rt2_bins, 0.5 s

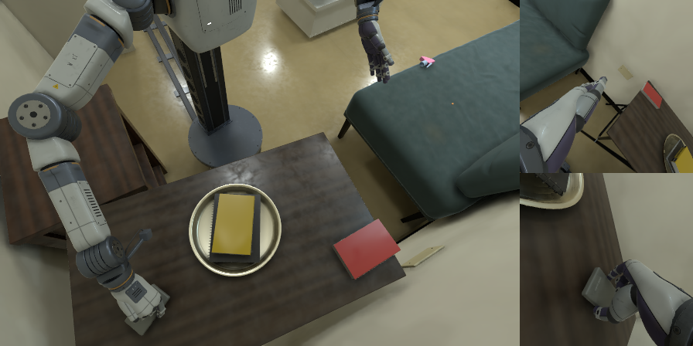R 619 -630 29, 12 -38 -92, 95 32 0, 36, tips 15 14 125, 15 86 126, 6 44 64, -10 41 57, -22 41 52. L 468 290 218, 33 -83 -46, -73 -53 44, 29, tips 56 -104 74, 26 -141 100, 5 -153 102, -17 -145 98, -40 -123 85. Camera 739 -370 790, -29 27 -92, 62 78 3

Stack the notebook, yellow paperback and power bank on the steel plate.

0 122 188 175 127 127 159 198 128 128 128 128 128 128 128 129 127 128 130 127 128 128 128 128 128 128 128 128 128 179 128 128 128 128 128 128 128 128 128 128 128 128 128 128 128
